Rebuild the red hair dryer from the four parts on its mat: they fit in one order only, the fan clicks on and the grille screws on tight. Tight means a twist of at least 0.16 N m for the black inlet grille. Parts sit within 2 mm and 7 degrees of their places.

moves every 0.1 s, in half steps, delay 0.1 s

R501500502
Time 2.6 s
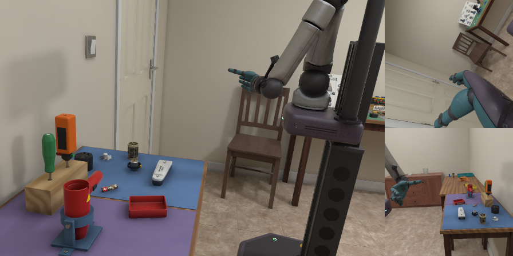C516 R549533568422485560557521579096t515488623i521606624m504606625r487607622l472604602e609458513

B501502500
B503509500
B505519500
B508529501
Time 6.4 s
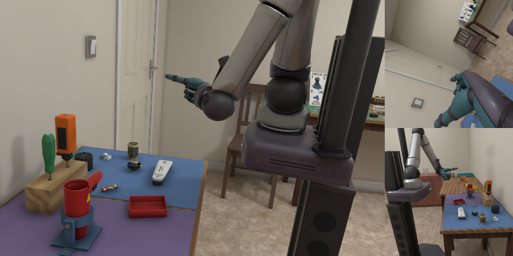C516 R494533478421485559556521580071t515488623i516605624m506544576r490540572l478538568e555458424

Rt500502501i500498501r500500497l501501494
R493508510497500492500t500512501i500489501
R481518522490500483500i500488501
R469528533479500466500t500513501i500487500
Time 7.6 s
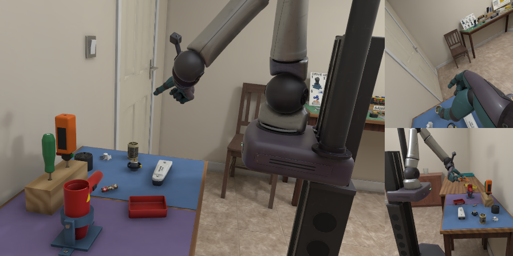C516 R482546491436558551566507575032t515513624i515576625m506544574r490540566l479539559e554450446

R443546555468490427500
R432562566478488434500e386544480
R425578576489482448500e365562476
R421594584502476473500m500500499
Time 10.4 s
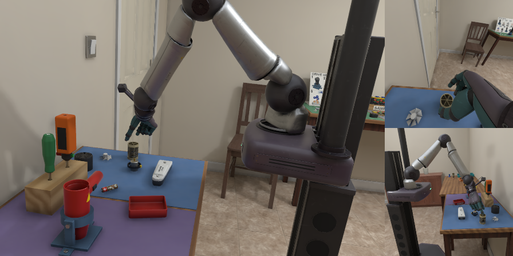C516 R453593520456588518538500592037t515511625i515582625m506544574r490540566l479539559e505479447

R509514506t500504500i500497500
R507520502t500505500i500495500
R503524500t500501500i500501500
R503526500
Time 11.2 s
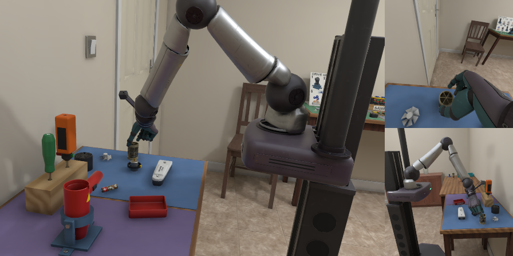C516 R454600520456588518538500592031t515515625i515579625m506544574r490540566l479539559e501484445

R503510500
R503506500
hold
hold
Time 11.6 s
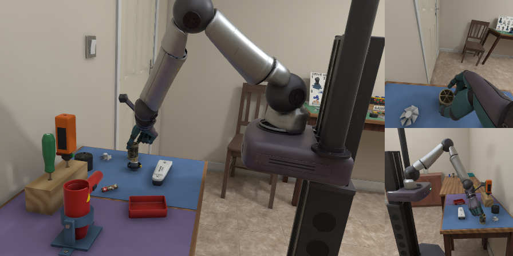C516 R454602520456588518538500592031t515515625i515579625m506544574r490540566l479539559e500486444

hold
Rt500506500i500495500
hold
Ri500495500
Rt500505500i500495500
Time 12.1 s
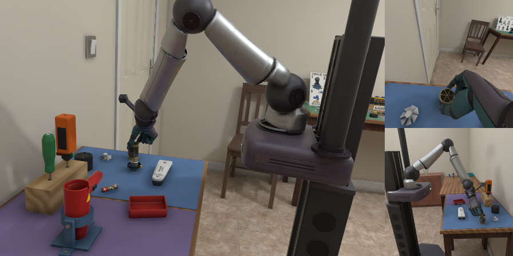C516 R454602520456588518538500592025t515520625i516575625m506544574r490540566l479539559e500487444

Rt500500499i500495500
Rt500504499i500497499
Rt500510498i500492498m500500498r500500498l500500498
Rt501517497i501487497m500500497r500500497
R503494500i501485497m500500497l501500497
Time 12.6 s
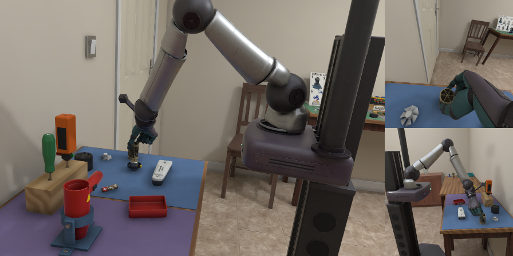C516 R454602520456588518538500592022t515521624i515572625m506544573r490540565l479539559e500487444

R503486500t501516497i502484497m500500497r500500497
R503474500m500500497r500500497l501500498
R502462503m500500497l500500498e520468507
R502462503m500500497r499500497l500500498
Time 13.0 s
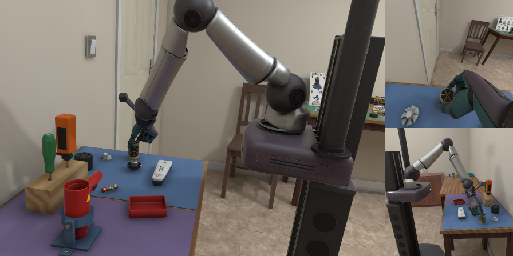C516 R454601520456588518538500592021t515522624i515572625m506544569r491540561l480539556e501485445

R502472503
R503486500m500500497r500501497l500501498
hold
Rm500500497r500501498l500501498
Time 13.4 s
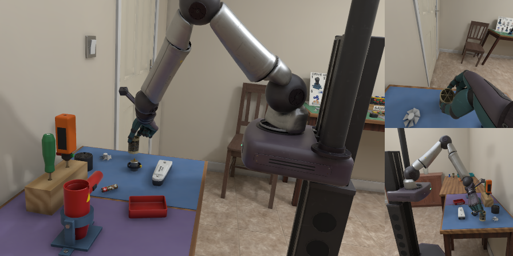C516 R454596520456588518538500592021t515522624i515572625m506544566r490540559l479540553e503481446

hold
R503494500
R502478499500498500500t502517496i502484496m500501499r500501499l500501499
R501458492500494497500
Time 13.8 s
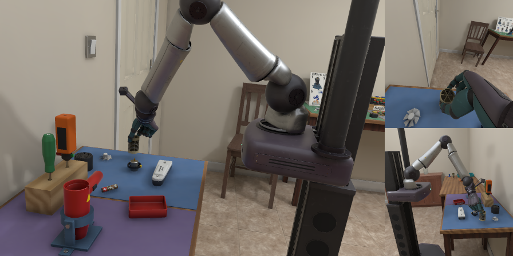C516 R454596520456588518538500592021t515522624i515572625m506544563r490541557l479541551e503481446

R499440468502488496500
R497430440502478493500r499502500
R492430406505468494500e573442463
R492434382508458494500
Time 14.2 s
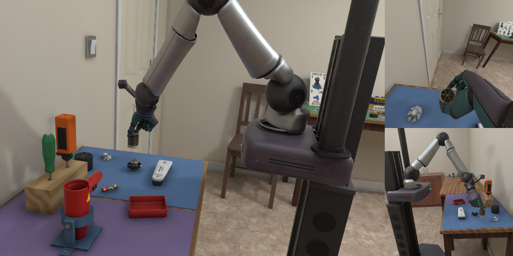C516 R453588516456588517533499594021t515522624i516572625m506545562r490542556l478542551e509474446

R490440366513450498500
R489444358514446499500
R490448356516440501500
R490452356514438499500e583470448
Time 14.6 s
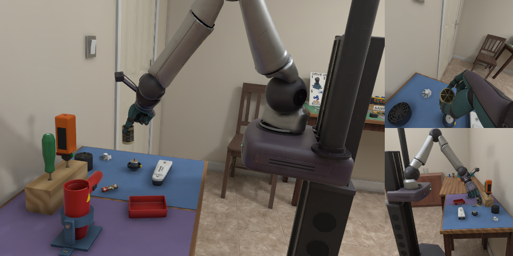C516 R452578496455589511509492599021t515522624i516572625m506545562r490543556l478542551e522466437

R490456353516434498500
R489458351517432500500
R489458351517430500500
R490460353517430502500
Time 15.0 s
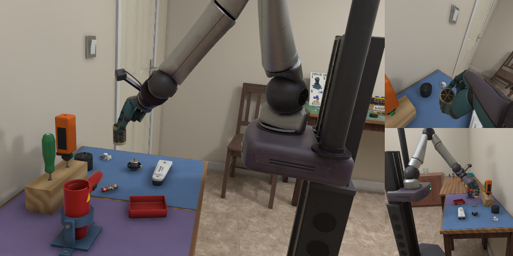C516 R450571472454589502474483595021t515522624i516572625m506545562r490543556l478542551e535462430

R489460351517430502500
R489464351515432504500e547486493
R488464350514432502500
R488466350508434501500
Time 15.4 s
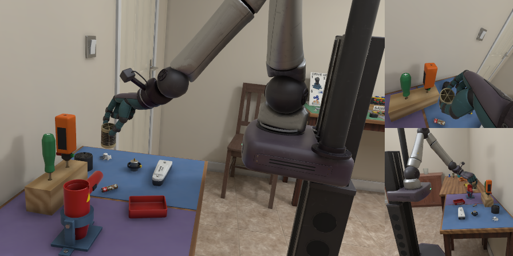C516 R448565448454588493440475576021t515522624i516572625m506545562r490543556l478542551e545458429

R487470355497434490500
R486474361484436479500
R483478370474440472500
R484486378470446470500
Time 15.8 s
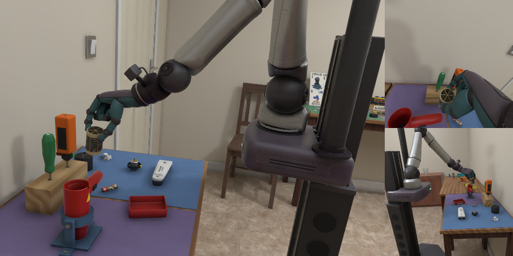C516 R446560423462590479416477550021t515522624i516572625m506545562r490543556l478542551e548456431

R485498396472456476500
R488510414478466481500
R493522443484476489500
R497530465489486496500
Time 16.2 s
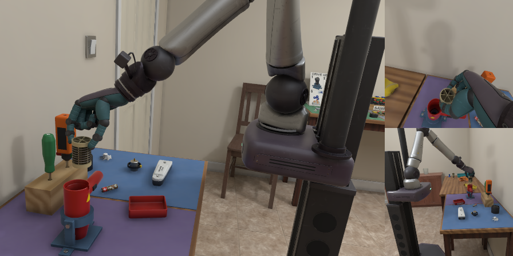C516 R445560404484590459404495527021t515522624i516572625m506545562r490543556l478542551e542456437

R498530484493492498500
R501524494
R500516497
R502510499498500501500
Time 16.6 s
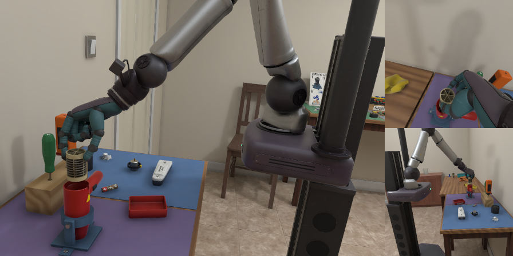C516 R444565400489588454402499521021t515522624i516572625m506545562r490543556l478542551e532457447

hold
hold
hold
hold
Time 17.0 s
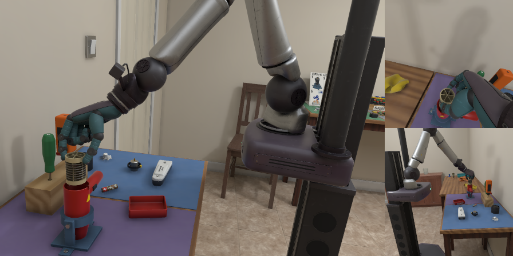C516 R444566399489588454402499521021t515522624i516572625m506545562r490543556l478542551e530458449

hold
R504500502
R506502501
R506508501
R504516499
R503524500
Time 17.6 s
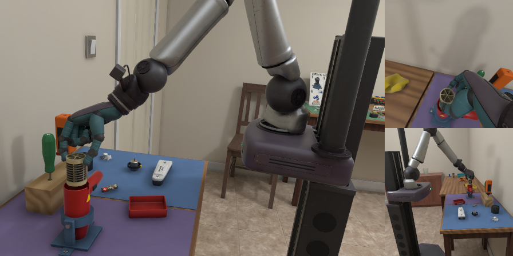C516 R444567399489588454402499521021t515522624i516572625m506545562r490543556l478542551e529458450

R501532502
R503538500
R503540500
R504538502
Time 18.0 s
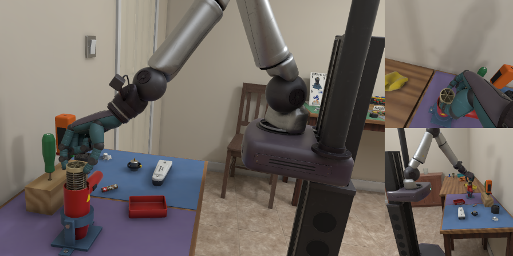C516 R444573399489588454402499521021t515522624i516572625m506545562r490543556l478542551e524460452

R504534502
R502526503
R501520502
R503512500
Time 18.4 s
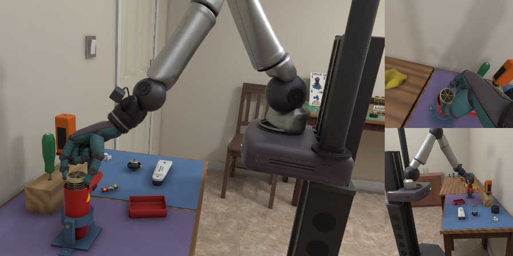C516 R444578399489588454402499521021t515522624i516572625m506545562r490543556l478542551e519464454

R503506500
hold
hold
hold
R501500502t501512497i501488497
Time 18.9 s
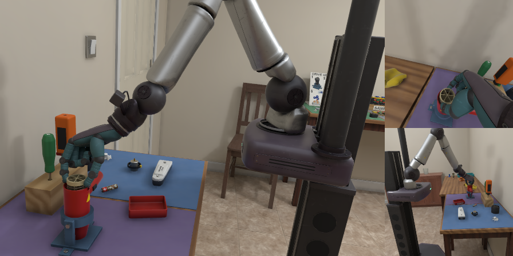C516 R444580399489588454402499521021t515522624i516572625m506545562r490543556l478542551e517465454

Rt500504499i500496499
Rt500499500i500501500
Rt500498500i500504500
Rt500496500i500506500
Rt500495500i500506500m500499505r500498503l500499504
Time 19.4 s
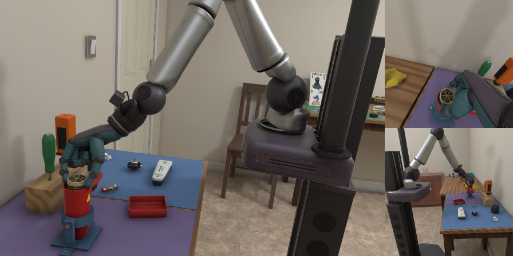C516 R444580399489588454402499521025t515519624i516573625m506545562r490543556l478542551e517465454

Rt500497500i500503500m500499506r500499503l500499503
R504498502m500501507r500498506l501498505
R504496502m500500506r500500504l500500503
R504490502m500499505r500500503l500501503
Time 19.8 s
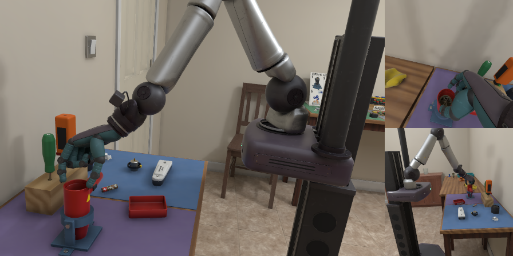C516 R444580399489588454402499521031t515516624i516578625m506544568r490542560l478540554e517465454

R503480500m500499504r500500502l500500502
R503468500r500500502
R503460500
R503466500r500500501l501500501
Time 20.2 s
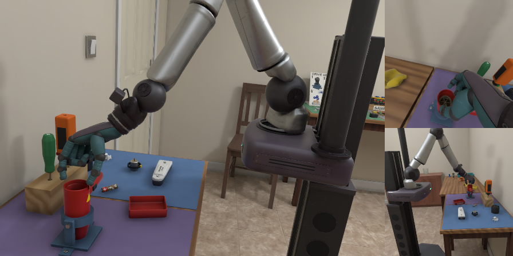C516 R444578399489588454402499521030t515516624i516578625m506543574r490541564l478540558e519464454

Rr500499501
hold
Rr500499501l500499501
hold
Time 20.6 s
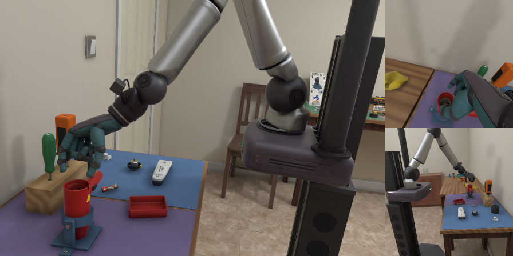C516 R444574399489588454402499521030t515516624i516578625m506544574r490541565l479540559e522462453

hold
R504478505504498502500t500502500i499498500
R504460512508494504500t500508499i500493499m500500499r500500499l501500499
R509450533524486512500t500503500i500498500m501500500r500500501l501500500
R515456554540480517500t501508499i501493499m500500498r500500499l501500499
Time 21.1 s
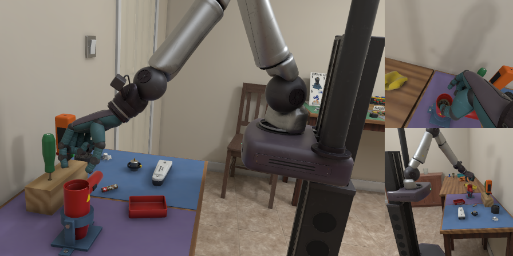C516 R444570400489589456402497519024t515520624i515574625m506544574r490540565l479539559e525460451

R518472564555476524500t500501500i500499500m500500501r500500501l500500501e561476465
R517484567565474524500t501508499i501492499m500500498r500500498l500500499e553484458
R517496562570474523500t499496501i499503501m500500501r500500501l500500501
R517502562573474521500
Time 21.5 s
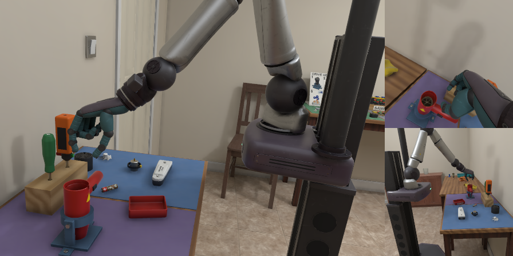C516 R446566411481596481402481503016t516525624i516569624m506543573r490540565l479539559e535456447

R515506561572472516500i499505501r500500501
R518508564573470511500t500498500
R517512570571464505500
R517516577566458498500
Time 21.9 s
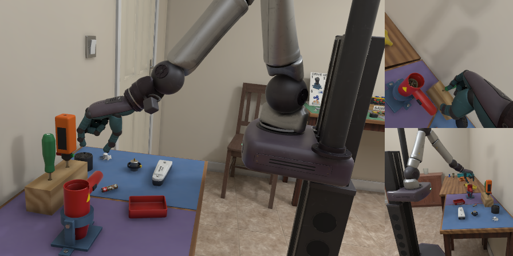C516 R448568422472595516405476479024t515519625i515574625m506543574r490540566l479539560e540455440

R517518590556450488500
R518522598543444478500
R518522601533444471500
R519522596524448469500
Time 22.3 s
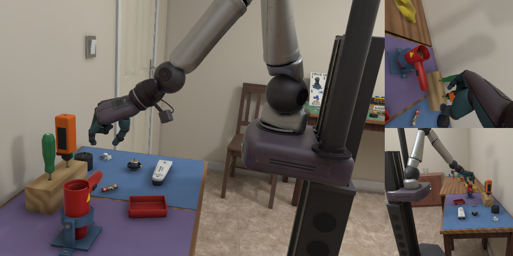C516 R450570436470588536415492449024t515519624i515574625m506543574r490540566l479539560e540455443

R516520588520450470500
R515518584519452468500
R515518584517452470500
R517520590515450466500
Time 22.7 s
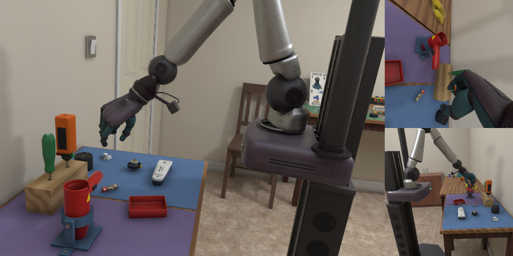C516 R452574450475588540433514427024t515519624i515574625m506543574r490540566l479539560e535454461

R517522600515444464500e476524618
R516526608506440461500e473536625
R517528610492440459500e469552636
R516530608475442459500e467568649
